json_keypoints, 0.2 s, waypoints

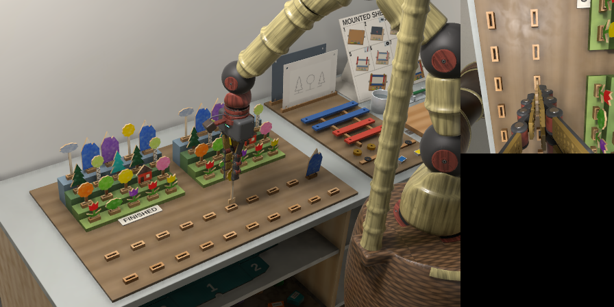R 378 386 130, -1 1 -100, 95 33 -1, 3. Base. Camera -1031 849 1155, 80 -26 -55, -28 -96 4
{"arm": {"points": [379.2, 385.7, 250.1, 367.3, 382.6, 130.2, 389.1, 390.0, 130.1]}, "base": [0.0, 0.0, 0.000]}

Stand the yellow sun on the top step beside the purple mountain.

{"arm": {"points": [388.5, 382.2, 290.7, 377.7, 379.2, 170.8, 397.0, 385.8, 170.6]}, "base": [0.0, -0.1, 0.000]}
